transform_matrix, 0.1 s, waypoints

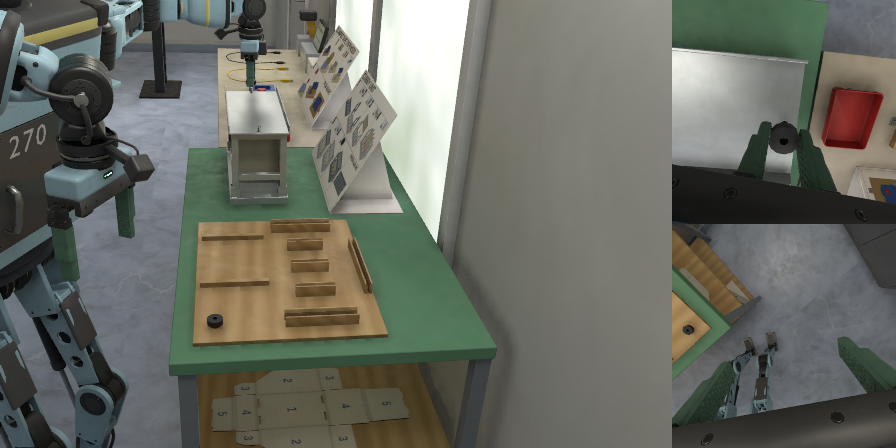R 425 -323 328, 0 0 -100, 0 -100 0, 110. L 126 815 231, 0 0 -100, -33 94 0, 28. Base. Camera 931 -980 772, -25 86 -45, 95 31 5
right matrix: 1.000 0.000 0.001 0.425 0.000 -1.000 0.002 -0.323 0.001 -0.002 -1.000 0.328; gripper: 0.110
left matrix: -0.943 -0.332 0.004 0.126 -0.332 0.943 0.000 0.815 -0.003 -0.001 -1.000 0.231; gripper: 0.028
base: 0.000 0.000 0.000

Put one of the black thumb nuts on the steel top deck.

right matrix: 1.000 0.000 0.001 0.425 0.000 -1.000 0.001 -0.323 0.001 -0.001 -1.000 0.328
left matrix: -0.944 -0.331 0.006 0.128 -0.331 0.944 0.001 0.817 -0.006 -0.001 -1.000 0.221; gripper: 0.018
